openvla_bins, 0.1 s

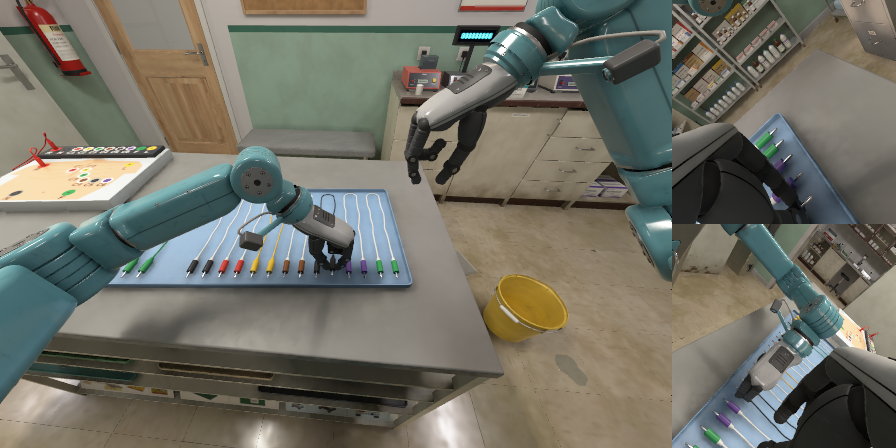R 139 -72 332, 1 74 67, -100 0 1, 10, tips 15 29 125, 15 65 125, 7 43 74. L -6 80 443, 0 73 69, -100 0 0, 0, tips 15 -35 124, 16 -57 125, 6 -44 64. Base. Head 0 43. Camera 389, 0 -73 -68

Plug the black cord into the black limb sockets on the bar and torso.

128 128 128 128 128 128 27 128 128 128 128 128 128 128 128 128 128 118 122 133 127 129 0 128 128 128 128 128 128 128 127 127 128 128 128 128 128
